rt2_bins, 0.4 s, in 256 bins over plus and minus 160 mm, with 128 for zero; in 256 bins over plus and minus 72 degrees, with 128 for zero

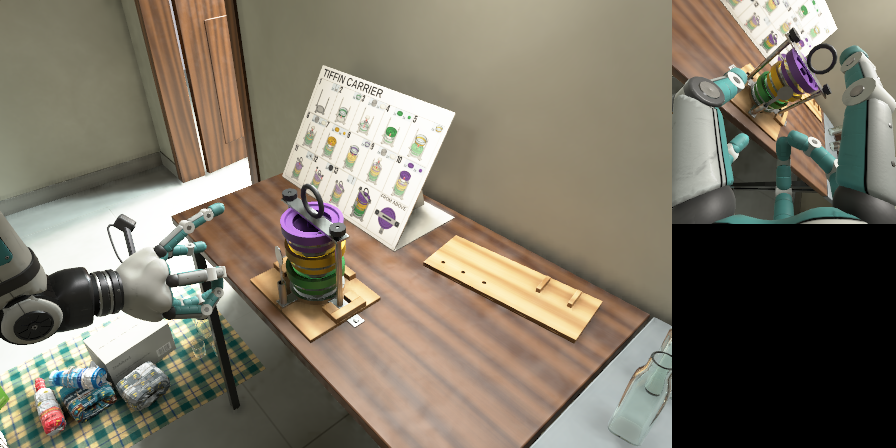R 628 220 905, 94 18 -30, 18 -98 -3, 51, tips 0 -76 147, 93 -30 143, 7 10 133, -8 10 133, -55 -17 147. Base. Camera 548 -370 1384, 35 74 -57, 89 -45 -3

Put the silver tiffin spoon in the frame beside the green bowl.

0 114 125 149 124 133 128 174 128 128 128 128 128 128 128 128 128 128 128 128 128 128 128 128 128 128
